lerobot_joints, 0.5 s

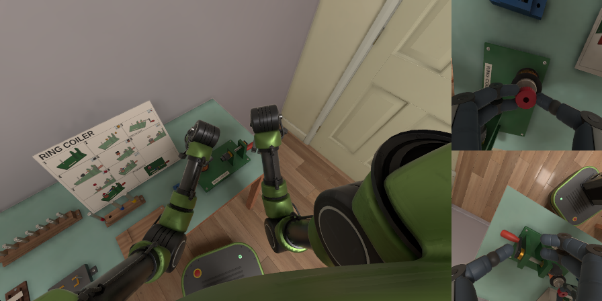R joints 5 3 130 -19 -97 -158, 473 -290 155, 0 0 -100, -82 57 0, 37, tips 0 -27 129, 12 27 131, -12 27 131. L joints -38 20 95 -34 -96 -123, 524 -53 83, -4 -3 -100, 88 47 -5, 21, tips 0 20 129, 12 -19 130, -12 -18 129. Torso joints 600. Base. Camera 99 -24 792, 51 -17 -84, -32 -95 0
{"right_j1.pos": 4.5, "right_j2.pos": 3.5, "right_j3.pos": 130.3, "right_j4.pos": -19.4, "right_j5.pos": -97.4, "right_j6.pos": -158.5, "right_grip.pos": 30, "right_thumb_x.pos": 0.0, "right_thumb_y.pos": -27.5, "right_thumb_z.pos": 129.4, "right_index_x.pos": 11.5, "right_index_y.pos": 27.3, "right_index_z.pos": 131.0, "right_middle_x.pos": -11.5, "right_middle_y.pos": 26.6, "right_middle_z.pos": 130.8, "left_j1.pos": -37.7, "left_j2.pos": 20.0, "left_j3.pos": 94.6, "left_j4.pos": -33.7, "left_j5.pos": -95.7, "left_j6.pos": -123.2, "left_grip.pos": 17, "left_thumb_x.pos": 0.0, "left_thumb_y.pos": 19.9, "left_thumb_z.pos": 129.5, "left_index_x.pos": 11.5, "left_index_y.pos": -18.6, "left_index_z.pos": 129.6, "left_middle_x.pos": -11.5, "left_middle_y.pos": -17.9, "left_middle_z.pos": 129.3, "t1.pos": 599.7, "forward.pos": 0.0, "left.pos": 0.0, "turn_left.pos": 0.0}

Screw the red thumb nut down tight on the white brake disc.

{"right_j1.pos": 4.5, "right_j2.pos": 3.5, "right_j3.pos": 130.3, "right_j4.pos": -19.4, "right_j5.pos": -97.4, "right_j6.pos": -158.5, "right_grip.pos": 30, "right_thumb_x.pos": 0.0, "right_thumb_y.pos": -26.9, "right_thumb_z.pos": 129.3, "right_index_x.pos": 11.5, "right_index_y.pos": 27.4, "right_index_z.pos": 130.9, "right_middle_x.pos": -11.5, "right_middle_y.pos": 26.5, "right_middle_z.pos": 130.7, "left_j1.pos": -35.9, "left_j2.pos": 16.9, "left_j3.pos": 98.9, "left_j4.pos": -22.6, "left_j5.pos": -85.2, "left_j6.pos": -144.9, "left_grip.pos": 5, "left_thumb_x.pos": 0.0, "left_thumb_y.pos": 12.6, "left_thumb_z.pos": 126.2, "left_index_x.pos": 11.5, "left_index_y.pos": -10.6, "left_index_z.pos": 125.3, "left_middle_x.pos": -11.5, "left_middle_y.pos": -12.8, "left_middle_z.pos": 127.7, "t1.pos": 599.7, "forward.pos": 0.0, "left.pos": 0.0, "turn_left.pos": 0.0}
